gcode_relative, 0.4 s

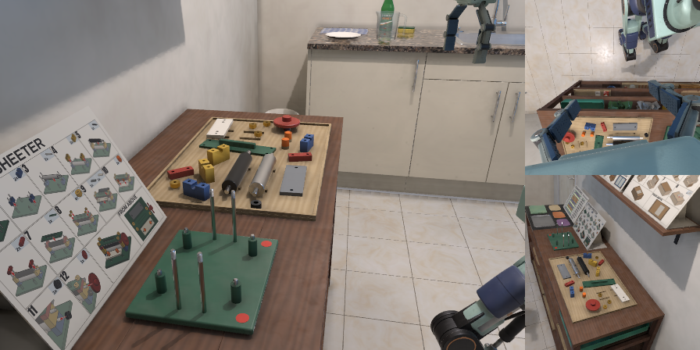R 182 -309 333, 0 -1 -100, 1 100 -1, 138. Base. Camera 756 730 548, -8 -90 -44, -100 9 -1

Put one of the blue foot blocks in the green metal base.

G91 G1 X27.7 Y-26.8 Z-13.4 A-3.9 B2.0 C-5.4 S138.0
